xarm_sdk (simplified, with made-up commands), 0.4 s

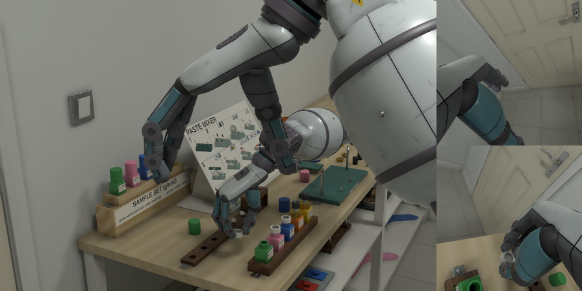R 690 -245 105, 4 0 -100, 96 28 3, 17, tips 21 36 153, 33 73 154, 8 73 154. L 699 397 518, 0 0 -100, -100 0 0, 119, tips 21 14 152, 30 -130 154, 6 -130 154. Base. Camera 681 991 733, 4 -95 -31, -100 -3 -3
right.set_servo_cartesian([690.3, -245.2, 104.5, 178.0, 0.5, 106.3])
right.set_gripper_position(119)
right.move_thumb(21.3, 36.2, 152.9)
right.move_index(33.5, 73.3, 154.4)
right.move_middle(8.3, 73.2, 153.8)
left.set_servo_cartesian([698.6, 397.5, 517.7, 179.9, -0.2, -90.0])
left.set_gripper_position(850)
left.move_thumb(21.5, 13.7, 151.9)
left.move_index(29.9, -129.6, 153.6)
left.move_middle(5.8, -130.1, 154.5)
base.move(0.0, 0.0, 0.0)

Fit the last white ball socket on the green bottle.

right.set_servo_cartesian([626.0, -231.0, 108.7, 178.7, -0.1, 120.7])
right.set_gripper_position(13)
right.move_thumb(22.7, 48.0, 150.1)
right.move_index(32.1, 66.0, 151.9)
right.move_middle(8.1, 67.2, 151.3)
left.set_servo_cartesian([698.7, 397.6, 517.5, 179.9, -0.1, -90.0])
base.move(0.1, 0.0, 0.0)
